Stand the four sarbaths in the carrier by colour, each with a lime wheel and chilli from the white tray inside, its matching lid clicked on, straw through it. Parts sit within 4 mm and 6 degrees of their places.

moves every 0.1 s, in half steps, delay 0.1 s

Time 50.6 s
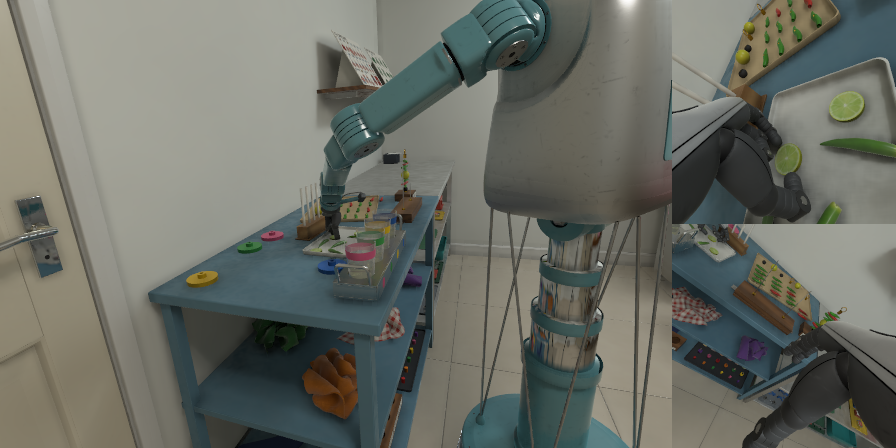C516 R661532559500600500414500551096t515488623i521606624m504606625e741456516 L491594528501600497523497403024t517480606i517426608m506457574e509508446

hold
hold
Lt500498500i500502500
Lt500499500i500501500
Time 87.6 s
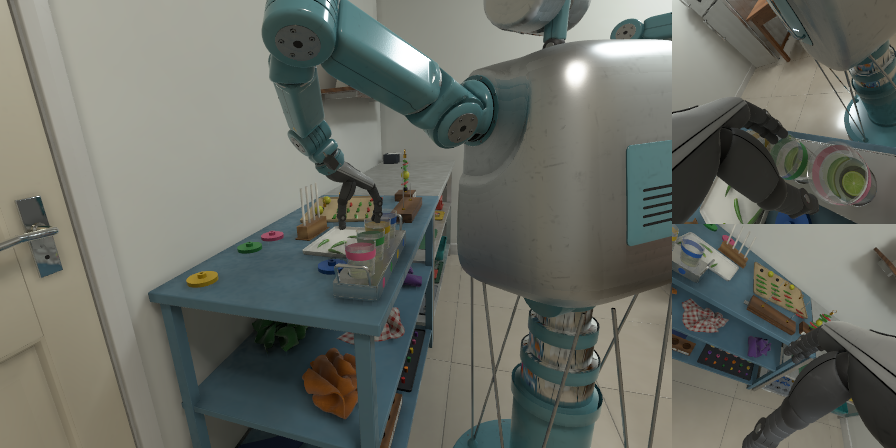C516 R665512517500600500424500565096t515488623i521606624m504606625e726466445 L507556449497600498414497449074t516496625i521409626m504405625e489468380

L504500603501486498500t500488500i500511500m500512500
L505502594501486498500t500488500i500511500m500512500
L505504584503488500500t500490500i500512500m500512500
L505504574502490501500t500491500i500512500m500512500
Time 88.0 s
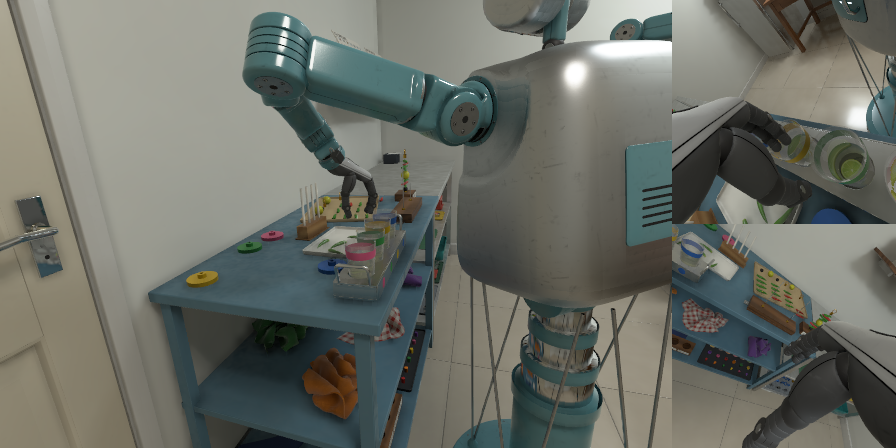C516 R665512517500600500424500565096t515488623i521606624m504606625e726466445 L509556472499600498420498440043t515481625i521424626m504422626e476481396

L502502560502490501500t500491500i500511500m500512500e478562536
L501502552503490500500t500492500i500506500m500505500e488526535
L501502547503492500500t500496500i500504500m500506500e495484545
L503502548503492500500t500499499i500503499m500502499
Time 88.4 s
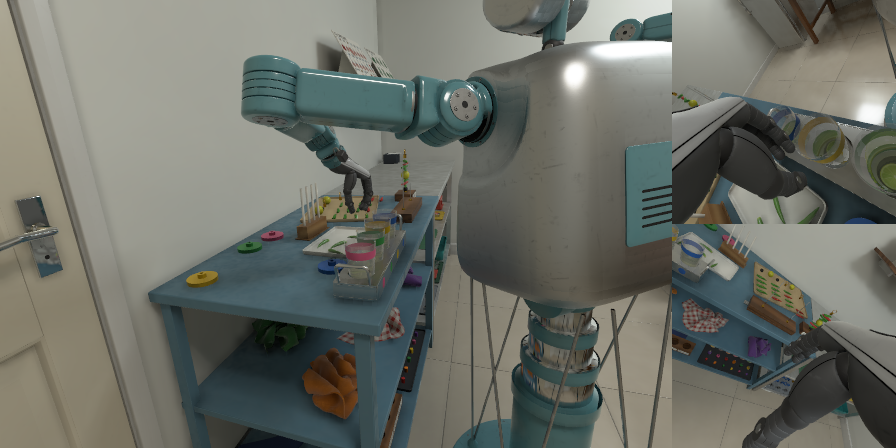C516 R665512517500600500424500565096t515488623i521606624m504606625e726466445 L509557484499600498425498434024t515473625i521434626m504432626e473487405

L503506566501490498500t500495498i500505499m500504499
L504512588500486500500t500499500i500500499m500502500
L505520601502484501500i500499500
L506528599503484500500
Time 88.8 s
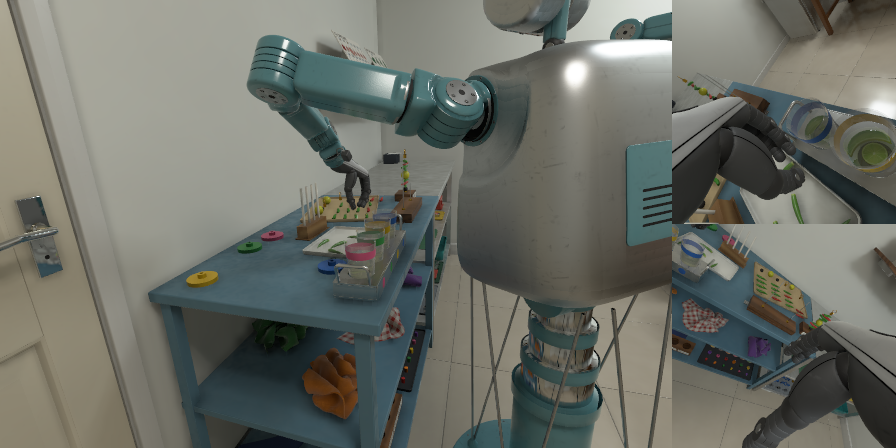C516 R665512517500600500424500565096t515488623i521606624m504606625e726466445 L509559498499600498430498429019t515470624i521437625m504435625e474479419

L505544591503486500500
L503560583503486500500
L503574566503486500500
L500580546503488500500
